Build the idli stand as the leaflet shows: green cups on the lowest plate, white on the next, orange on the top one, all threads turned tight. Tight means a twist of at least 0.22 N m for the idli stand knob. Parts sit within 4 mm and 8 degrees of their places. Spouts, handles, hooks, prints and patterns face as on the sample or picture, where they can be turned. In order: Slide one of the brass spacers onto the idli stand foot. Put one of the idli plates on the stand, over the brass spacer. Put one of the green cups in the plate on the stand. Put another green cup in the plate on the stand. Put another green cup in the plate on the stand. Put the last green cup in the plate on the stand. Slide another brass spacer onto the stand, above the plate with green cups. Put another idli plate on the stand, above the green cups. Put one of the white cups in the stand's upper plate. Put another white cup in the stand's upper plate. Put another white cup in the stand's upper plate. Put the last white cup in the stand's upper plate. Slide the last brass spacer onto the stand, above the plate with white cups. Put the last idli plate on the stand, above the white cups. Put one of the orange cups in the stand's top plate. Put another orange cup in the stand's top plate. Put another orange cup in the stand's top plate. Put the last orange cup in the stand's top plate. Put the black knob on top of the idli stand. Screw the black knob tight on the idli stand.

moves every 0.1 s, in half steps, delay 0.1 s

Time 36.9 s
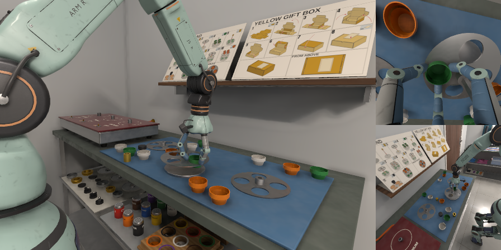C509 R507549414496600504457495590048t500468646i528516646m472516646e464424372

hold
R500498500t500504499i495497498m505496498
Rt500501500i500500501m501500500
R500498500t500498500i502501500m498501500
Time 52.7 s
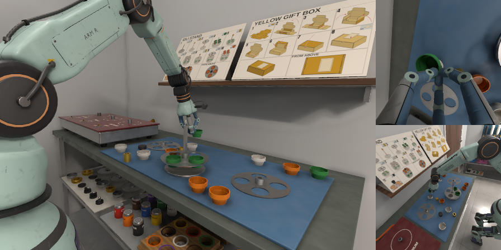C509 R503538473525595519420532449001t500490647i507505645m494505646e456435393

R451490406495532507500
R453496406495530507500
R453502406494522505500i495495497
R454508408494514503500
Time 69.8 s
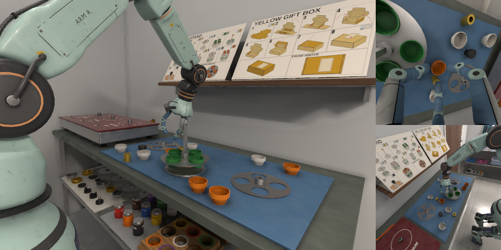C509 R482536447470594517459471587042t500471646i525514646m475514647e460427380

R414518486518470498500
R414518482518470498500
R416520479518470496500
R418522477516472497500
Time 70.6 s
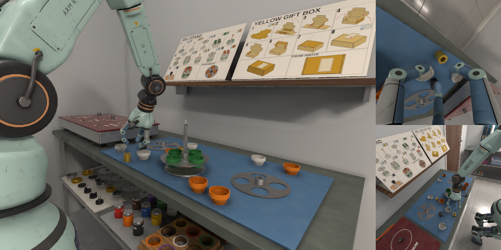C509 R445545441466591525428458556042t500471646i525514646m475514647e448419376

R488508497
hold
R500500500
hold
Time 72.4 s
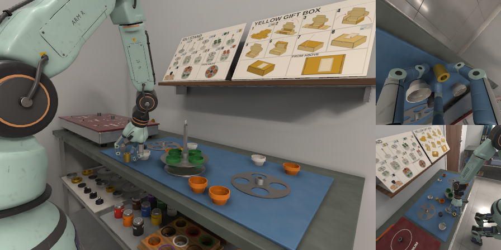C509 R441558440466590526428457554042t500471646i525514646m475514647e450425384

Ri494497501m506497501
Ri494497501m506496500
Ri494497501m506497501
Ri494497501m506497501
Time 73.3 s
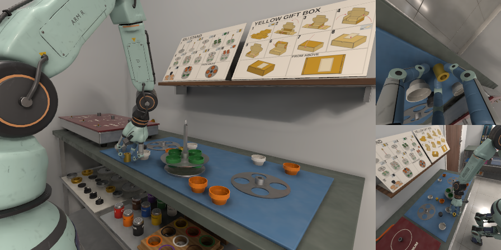C509 R441557440466590526428457554033t500471646i520510651m481510651e450425384

R500492500
R504478500
R516456495
R533436491
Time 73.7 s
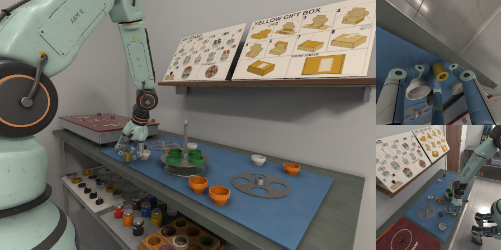C509 R442555440466590526428457554032t500471646i520510652m481508651e449424382

R551424485500504500500
R564424480500506500500
R574426477500506500500
R574430477498506500500
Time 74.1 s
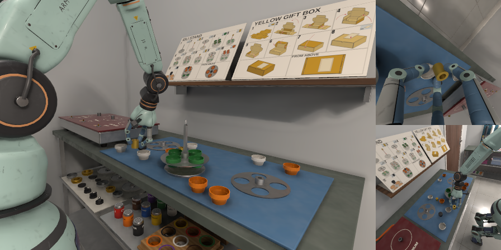C509 R452540437467590528429457556032t500471646i520510652m481508651e448417371

R576430477498506500500
R578432477500504500500
R578432477500504500500
R578434477500506500500
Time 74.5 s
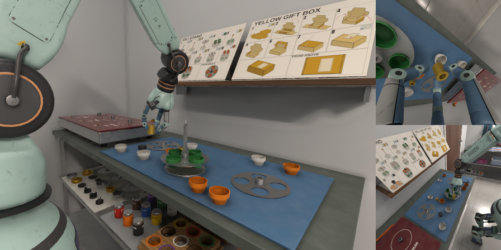C509 R469524431468590529432457559032t500471646i520510652m481507651e447413361

R580438477500506500500
R582444477500506500500
R580460477
R574478479498504500500
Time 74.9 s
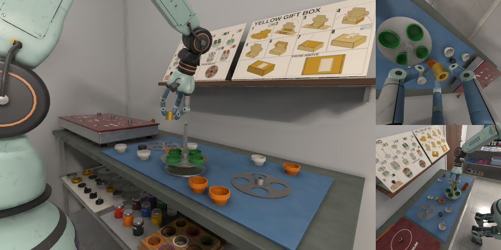C509 R486510426469590530434457562032t500471646i520510652m481507651e449412357

R555496483
R529508491
R512508497
hold
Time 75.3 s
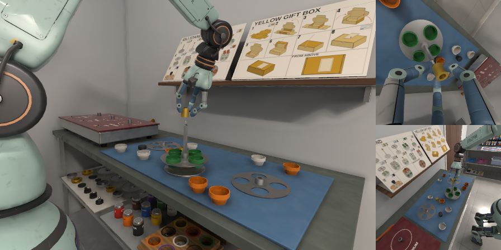C509 R498509422469590530436457563032t500471646i520510652m481507651e454414359

R500500500
hold
hold
R500504500500500496500
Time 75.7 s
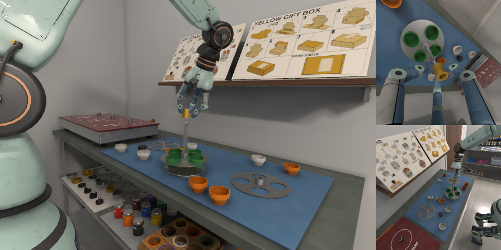C509 R499509422469590530435457563032t500471646i520510652m481507651e454414359

R498508502499500494500
R498514502
R500522500
R500526498
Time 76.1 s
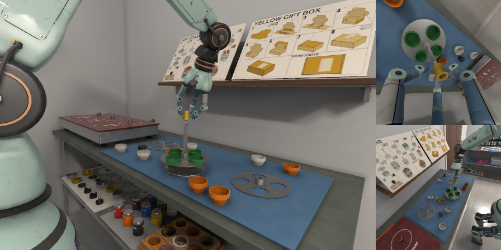C509 R499511422472591530434459563032t500471646i520510652m481507651e454414359

R500526500
R500528500
R500532500
R500544500
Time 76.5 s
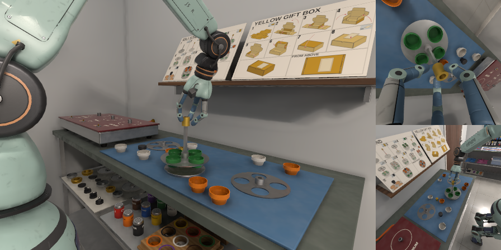C509 R499517422472591530434459563032t500471646i520510652m481507651e456416361

R500556500
R500562500
R500566498
R500560500500500498500
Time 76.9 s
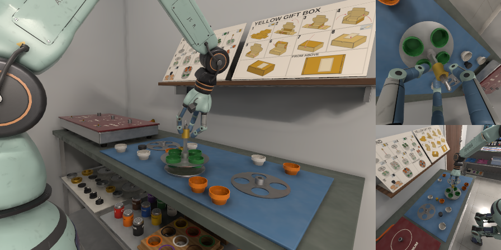C509 R499529422471591530434459563032t500471646i520510652m481507651e461419364

R500550500
R500532500
R500520500
hold
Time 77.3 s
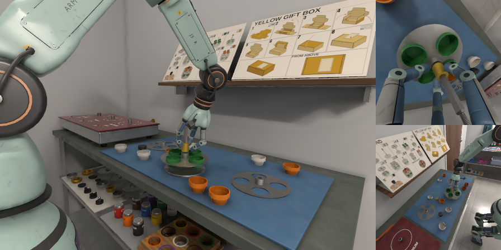C509 R499540422472591529434459563032t500471646i520510652m481507651e465423367

hold
hold
Ri493499498m506500498
Ri498500499m502500499
R500498500t500499500i501501500m499501500
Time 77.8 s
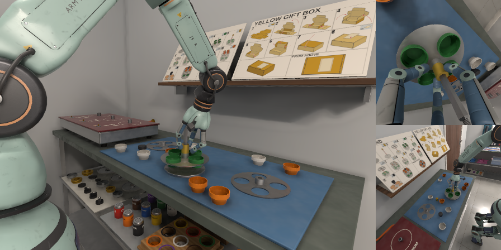C509 R499541422472591530434460563032t500471646i520510652m481507651e466423368

R500496500t500496500i503502500m497502500
R502490498t500494500i504502499m496503499
R505484493t500494500i511507496m489508497
R525478484t500499500i506505496m493507497
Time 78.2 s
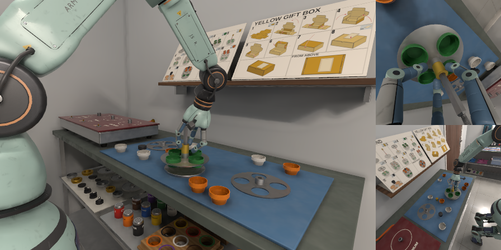C509 R499539422472591530434460563040t500466646i524512651m478509650e465423367

R548478472t500503500i502503497m497504498
R571492464t500506501i498500499m501501499
R587508460496502498500t500505500i497499499m502500499
R593520462487506491500
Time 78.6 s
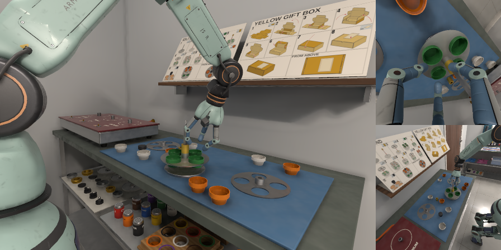C509 R511536415472592529434460564046t500469647i527515647m473515647e468423365

R591526466481510486500t500501500
R591530468478512482500m501500500
R591532468476512480500
R593534468476512478500
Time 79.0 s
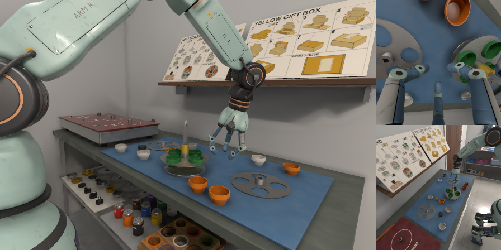C509 R531542407483597518436476573043t500471647i526515647m474515647e477430366

R591534468478512478500
R580532471482512482500
R568530476487508485500
R549524484491504491500
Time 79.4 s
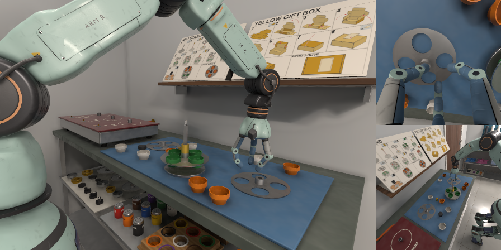C509 R550549399497600504441495580043t500471647i526515647m475515647e485438367

R529518491
R512508495
R502502498
hold
